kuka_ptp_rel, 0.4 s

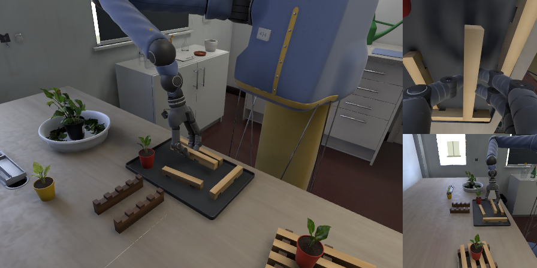R joints 96 37 -115 130 -54 -5 -14, 512 -52 61, -9 28 -96, -98 -21 3, 16, tips 0 -19 176, 15 18 178, -15 19 178. Torso joints 668. Camera 1048 593 626, -58 -63 -51, -75 66 4

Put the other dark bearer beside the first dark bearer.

PTP_REL {A1 7.56, A2 0.80, A3 3.51, A4 2.50, A5 -2.67, A6 8.02, A7 4.78}
GRIP(0.8)
SET_middle({middle_x 0.0, middle_y -0.9, middle_z -0.2})
